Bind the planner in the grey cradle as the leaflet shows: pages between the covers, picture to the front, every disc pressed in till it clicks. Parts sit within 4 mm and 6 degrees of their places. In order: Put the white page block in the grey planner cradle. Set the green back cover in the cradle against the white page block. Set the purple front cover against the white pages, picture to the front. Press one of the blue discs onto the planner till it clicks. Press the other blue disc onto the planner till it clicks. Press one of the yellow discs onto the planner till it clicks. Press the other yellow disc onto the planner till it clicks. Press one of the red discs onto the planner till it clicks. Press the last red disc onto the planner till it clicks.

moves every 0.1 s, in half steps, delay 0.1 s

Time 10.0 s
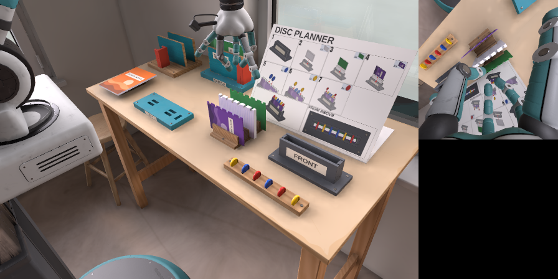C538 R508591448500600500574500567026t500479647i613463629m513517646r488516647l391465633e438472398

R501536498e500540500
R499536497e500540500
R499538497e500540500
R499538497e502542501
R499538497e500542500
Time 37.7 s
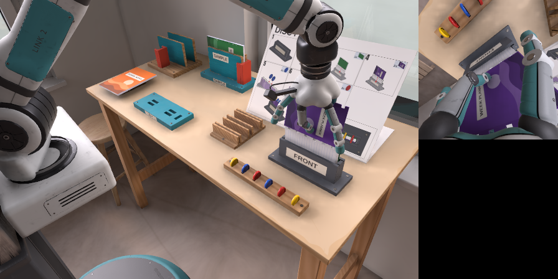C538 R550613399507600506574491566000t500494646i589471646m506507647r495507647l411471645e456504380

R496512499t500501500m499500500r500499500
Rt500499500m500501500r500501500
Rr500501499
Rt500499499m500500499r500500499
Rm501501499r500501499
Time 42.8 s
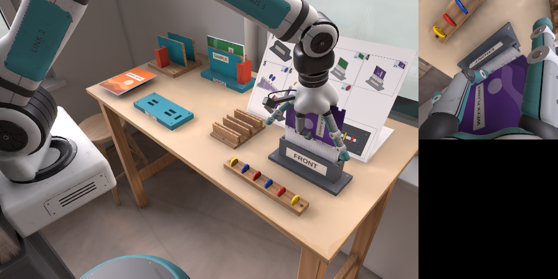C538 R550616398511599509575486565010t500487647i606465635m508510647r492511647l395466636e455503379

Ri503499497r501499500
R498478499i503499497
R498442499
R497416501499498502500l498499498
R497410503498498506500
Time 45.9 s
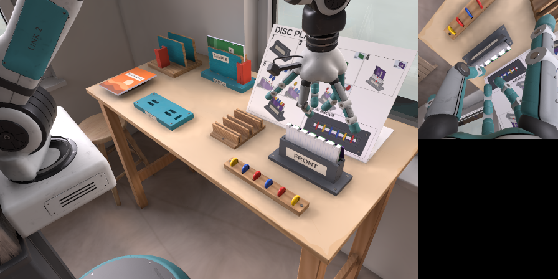C538 R551600399505600504574493567032t500476646i607465634m514519649r485519647l388464630e454502381

R504530501497500501500t500499500i504499496
R504528499497500503500i503499497
R506528500497500503500i504499497
R506530502497500503500
R504532501497500503500i502499498
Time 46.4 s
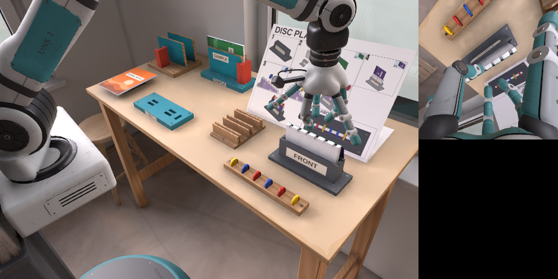C538 R553609400502600502574497567037t500473647i611464631m516522647r484521647l387464629e459507382

R502532501497500501500
R500534500
R500536500
R501536498
R498534499
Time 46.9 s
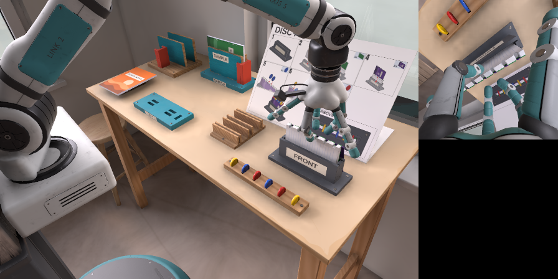C538 R554619400500600500574500567038t500473647i613463629m516522647r484521647l387464629e463512383

R498530499
R498522499
hold
hold
Rt500502500m498498500r501499500
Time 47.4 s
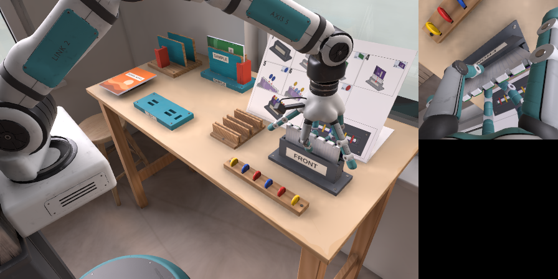C538 R554626400500600500574500567038t500473647i613463629m516522647r484521647l387464629e466514384

Rt500505500m496496500r503496500
Rt500505500m497495500
Rt500505500m497495500r503496500
Rt500505500m497495500r503496500
Rt500505500m496495500r503496500
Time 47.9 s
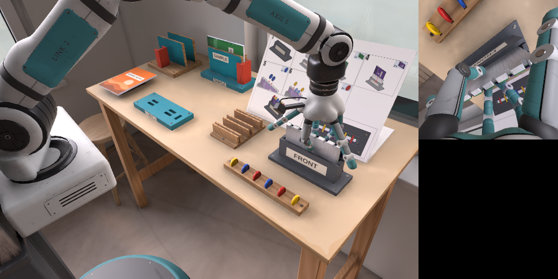C538 R554626400501600500574500567027t500478647i613463629m513517647r487518647l387464629e466514384

Rt500501500m499499500r503496500
Rt500500499m500500499r503495500
Rt500505497m497496497r501498498
Rt500507497i497501503m497495498r501498498l503501502
Ri496502504l504501504
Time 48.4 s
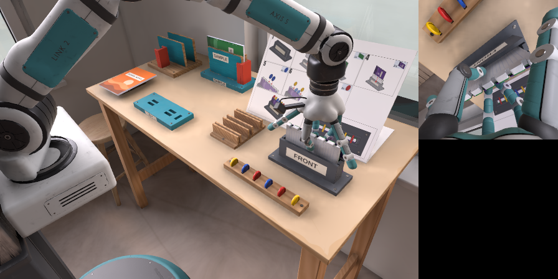C538 R554626400501600500574500567021t500480647i613463629m510514647r490514647l387464630e466514384

Ri495502504l504501503
Rt500505498l502500501
Ri498501502l501500501
Ri495501504l505502503
Ri495501503l504502503
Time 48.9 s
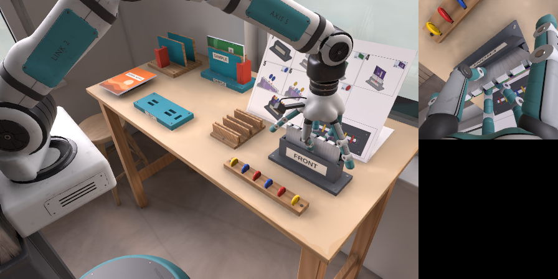C538 R554626400501600500574500567020t500481647i607465634m509514647r490514647l393465634e466514384

Ri499500501r500498499l503501502
Ri499501501m499496498l502500501
Ri498501501
Ri500500499
Ri499500500
Rm500496499
hold
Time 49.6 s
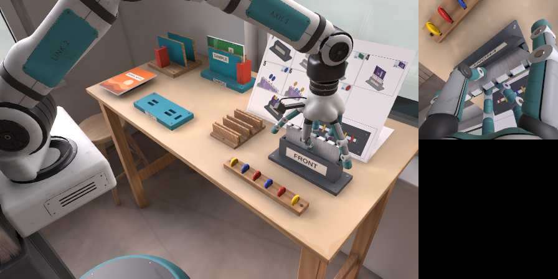C538 R554626400501600500574500567020t500481647i602467638m510513647r490514646l399467638e466514384

Rr500498499
Ri499500501m499496498
Rr499498499
hold
hold
Rr500498500
hold
hold
hold
Rm500496498
hold
hold
hold
hold
hold
hold
hold
hold
hold
hold
hold
hold
hold
Rm500496499
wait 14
R504498493
R508498488
R512498483m499496498
R515500480m498496498
R517500480
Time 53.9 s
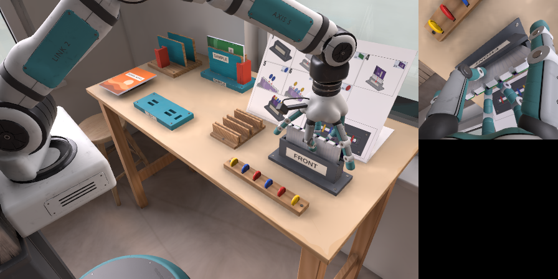C538 R556625398500600500574500567020t500481647i601467638m511513647r490514646l399467638e467515383

R517500480
R515498480m497496498
R515498480r499499500
R515498480
R515498480m498495498
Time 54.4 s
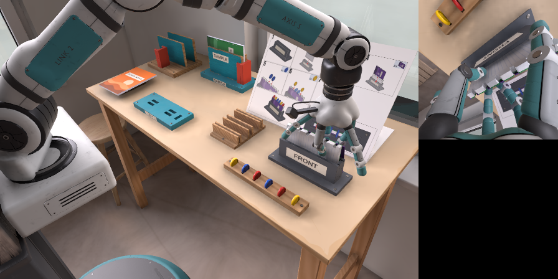C538 R560625393500600500575500567020t500481647i601467638m511514647r490514647l399467638e469518381

R514498482
R511500485r499498499
R507500490
hold
Rm497495498
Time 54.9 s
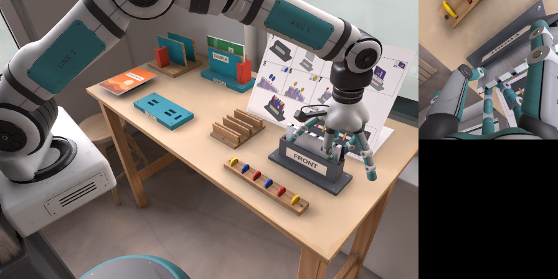C538 R563625390500600500575500567020t500481647i601467638m511513647r490514646l399467638e471520379

Rm497496497
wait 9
Rt500504498m499496499r500499500
Rt500502499m499498499
Rt500499500m500500499r499500500
Rm500501500r499501500
Rt500499500m501501500
Rm501501500r499501500
Rt500498500m502502500r498502500
Rt500497500m502502500r498503500
Ri503499498m502503500r499502500l497499498
